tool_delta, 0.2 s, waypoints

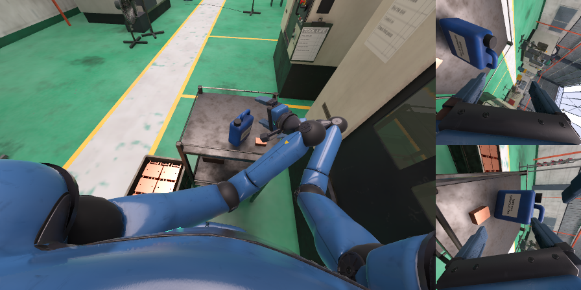R 294 547 467, -85 45 28, -48 -88 -3, 94. L 175 404 449, -38 38 84, -31 -91 27, 93. Camera 1529, 0 82 57, 100 0 0

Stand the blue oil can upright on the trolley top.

done
